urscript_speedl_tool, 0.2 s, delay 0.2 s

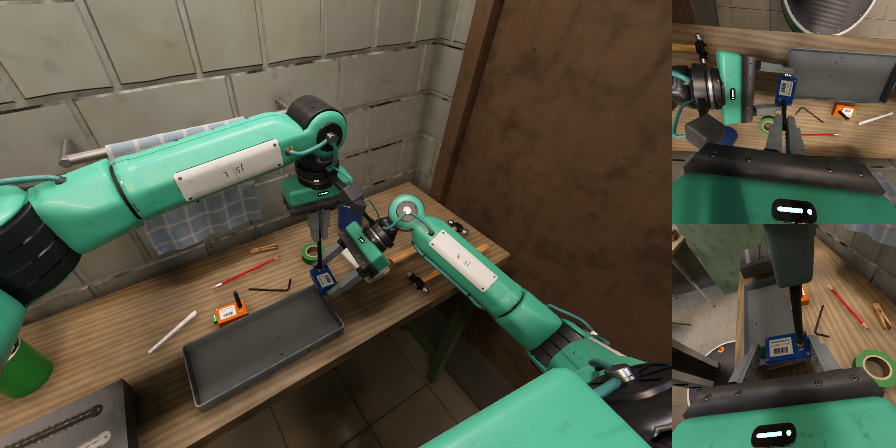R -20 504 407, -77 53 -36, -42 1 91, 69. L -32 395 425, -1 100 0, -91 -1 -41, 6. Base. Head -24 41. Camera 589, 0 66 75, 100 0 0

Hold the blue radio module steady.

speedl(in_tool([0.000, 0.000, 0.000, 0.00, 0.00, 0.00]), a=5) # right
rq_move(117) # right
speedl(in_tool([0.000, 0.000, 0.000, 0.00, 0.04, 2.25]), a=5) # left
rq_move(255) # left
set_base([0.000, 0.000, 0.00])
set_head([0.00, 0.00])
